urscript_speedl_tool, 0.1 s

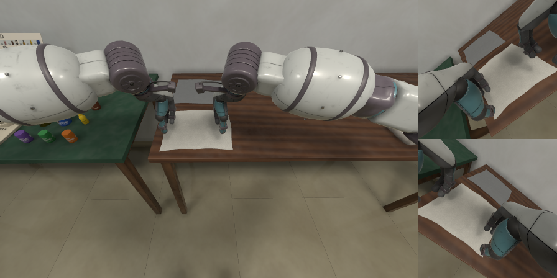R 45 407 431, 2 98 -18, -10 18 98, 39, tips 21 29 153, 30 88 155, 5 88 154. L -154 404 430, -2 98 -18, -11 -18 -98, 39, tips 22 -28 153, 30 -88 155, 6 -88 154. Base. Head 0 49. Camera 1321, 0 75 66, 100 0 0

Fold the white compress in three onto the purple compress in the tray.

speedl(in_tool([-0.005, -0.001, 0.068, 0.00, 0.00, 0.00]), a=5) # right
rq_move(171) # right
set_thumb([0.000, 0.000, 0.000]) # right
set_index([0.000, 0.000, 0.000]) # right
set_middle([0.000, 0.000, 0.000]) # right
speedl(in_tool([0.009, 0.010, 0.065, 0.00, 0.00, 0.00]), a=5) # left
rq_move(171) # left
set_thumb([0.000, 0.000, 0.000]) # left
set_index([0.000, 0.000, 0.000]) # left
set_middle([0.000, 0.000, 0.000]) # left
set_base([0.000, 0.000, 0.00])
set_head([0.00, 0.00])
